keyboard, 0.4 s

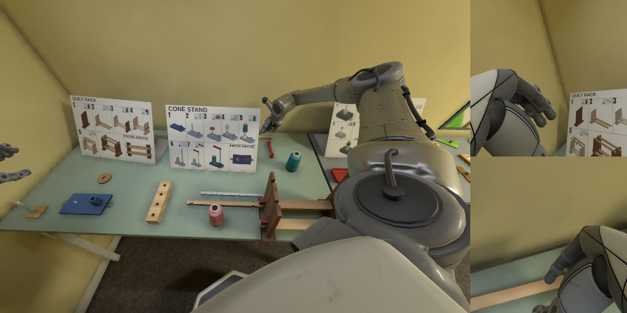R 156 576 722, -53 85 -4, 59 40 70, 18, tips 15 27 134, 16 74 135, 7 47 80, -11 44 71. L -554 310 267, -7 73 68, 59 58 -56, 45, tips 14 -20 134, 25 -81 135, 7 -81 135, -11 -82 132. Base. Head -30 47. Camera 635, 0 73 68, 100 0 0

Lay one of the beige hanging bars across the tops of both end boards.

R> a39 f11 w15 i15 q22 l4
